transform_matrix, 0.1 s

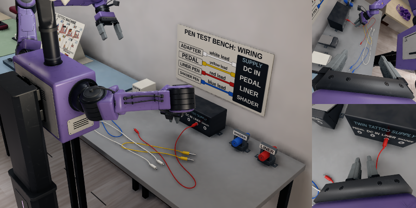R 535 -163 87, 46 24 -86, 47 -88 0, 21. L 469 207 406, -11 -66 -74, -97 -11 24, 94. Base. Camera -538 -1234 1023, 58 65 -49, 75 -67 0
right matrix: 0.758 0.466 0.457 0.535 0.398 -0.885 0.241 -0.163 0.517 -0.001 -0.856 0.087; gripper: 0.021
left matrix: 0.236 -0.965 -0.110 0.469 -0.741 -0.106 -0.663 0.207 0.628 0.238 -0.741 0.406; gripper: 0.094
base: 0.000 0.000 0.000

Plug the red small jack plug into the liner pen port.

right matrix: 0.565 0.752 0.340 0.485 0.638 -0.660 0.397 -0.125 0.523 -0.007 -0.852 0.082; gripper: 0.020
left matrix: 0.236 -0.966 -0.109 0.470 -0.742 -0.106 -0.662 0.208 0.628 0.237 -0.741 0.406
